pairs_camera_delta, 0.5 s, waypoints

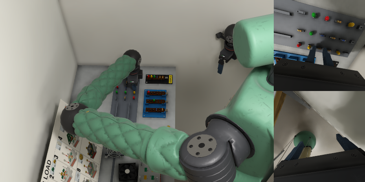R 444 -133 1781, 5 59 80, 68 -61 41, 110. L -11 -27 1859, 6 59 80, 8 -80 59, 24. Base. Camera 2359, -6 -59 -80

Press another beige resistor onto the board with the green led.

R: position x=+0 y=+0 z=+0 rotation rx=+0.0 ry=+0.0 rz=+0.0 | L: position x=-1 y=+2 z=+3 rotation rx=+0.0 ry=-0.1 rz=+0.0 grip=-8 | base forward=+0 left=+0 turn_left=+0.0
